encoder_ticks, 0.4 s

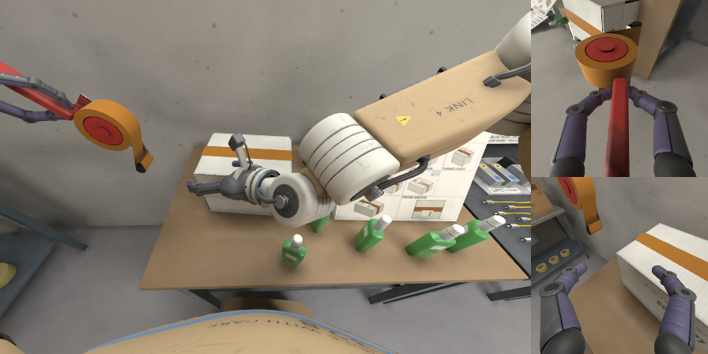R joints 111 -1 -104 120 -39 -48 -112, 360 139 271, 54 71 -44, 74 -66 -16, 98, tips 0 -57 146, 0 57 146. L joints 148 74 -121 73 -80 43 31, 430 472 374, 51 -56 -65, -13 70 -70, 15, tips 0 17 146, 0 -14 145. Torso joints 556. Base. Head 4 48. Camera 97 10 564, 66 4 -75, 7 -100 0
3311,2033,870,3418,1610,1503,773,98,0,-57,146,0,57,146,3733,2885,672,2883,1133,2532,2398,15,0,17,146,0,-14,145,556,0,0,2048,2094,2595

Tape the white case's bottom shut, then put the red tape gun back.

3304,2065,920,3423,1522,1560,996,72,0,-48,146,0,38,147,3723,2900,697,2956,1126,2497,2504,0,0,-15,128,0,29,113,557,0,0,2048,2094,2595
